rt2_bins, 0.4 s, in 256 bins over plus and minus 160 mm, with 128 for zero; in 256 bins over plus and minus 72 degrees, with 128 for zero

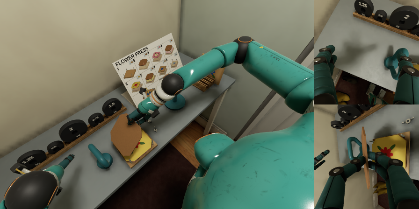R 434 122 987, 26 66 -70, 9 -74 -67, 0, tips 0 -9 145, 12 7 145, -12 6 146. L 391 430 1002, 51 27 -82, 46 -89 -1, 126, tips 0 75 145, 12 -74 147, -12 -74 147. Base. Camera 99 184 1483, 55 -30 -78, -56 -83 -7

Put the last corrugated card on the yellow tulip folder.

0 128 127 117 124 128 128 255 128 128 128 128 128 128 128 128 128 128 128 128 128 128 128 0 128 128 128 128 128 128 128 128 128 128 128 128
